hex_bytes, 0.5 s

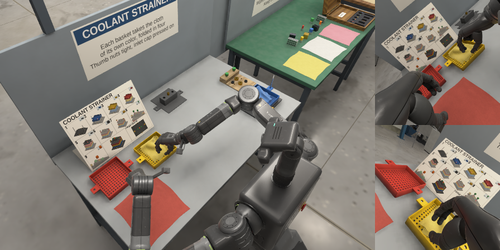R -121 1102 792, -25 97 -1, -90 -22 37, 20, tips 15 29 124, 24 64 125, 6 64 125, -10 40 66, -21 39 59. L -181 1027 564, 8 100 5, 53 0 -85, 42, tips 15 -18 124, 24 -75 125, 6 -76 125, -10 -41 66, -21 -39 60. Base. Camera 1188, 0 75 66, 100 0 0

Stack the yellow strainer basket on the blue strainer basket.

7E979D7E076F764985CBE8008008008008008008008008008008008008008008008008008008008008008F3800800800800800800800800800800800800800800800800800800
